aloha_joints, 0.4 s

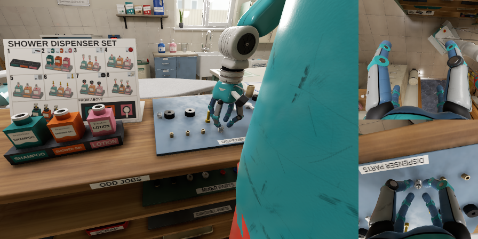R joints 13 110 -56 135 72 -46 56, 208 -466 48, 1 -1 -100, 98 -19 1, 30, tips 0 -22 123, 21 0 123, 0 21 123, -21 0 123. L joints 80 67 -51 103 -78 108 -34, 435 285 323, 0 0 -100, 0 -100 0, 126, tips 0 73 123, 73 0 123, 0 -73 123, -73 0 123. Torso joints 542. Base. Head -58 31. Camera 123 -76 279, 45 -73 -52, -85 -53 0
[1.402, 1.165, -0.890, 1.802, -1.365, 1.885, -0.585, 1.00, 0.000, 0.073, 0.123, 0.073, 0.000, 0.123, 0.000, -0.073, 0.123, -0.073, 0.000, 0.123, 0.222, 1.927, -0.980, 2.363, 1.250, -0.794, 0.969, 0.24, 0.000, -0.022, 0.123, 0.021, 0.000, 0.123, 0.000, 0.021, 0.123, -0.021, 0.000, 0.123, 0.542, 0.000, 0.000, 0.000, -1.013, 0.541]

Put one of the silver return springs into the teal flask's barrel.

[1.402, 1.165, -0.890, 1.802, -1.365, 1.886, -0.585, 1.00, 0.000, 0.073, 0.123, 0.073, 0.000, 0.123, 0.000, -0.073, 0.123, -0.073, 0.000, 0.123, 0.202, 1.862, -0.993, 2.328, 1.185, -0.803, 0.995, 0.24, 0.000, -0.022, 0.123, 0.022, 0.000, 0.123, 0.000, 0.022, 0.123, -0.021, 0.000, 0.123, 0.542, 0.000, 0.000, 0.000, -1.012, 0.541]
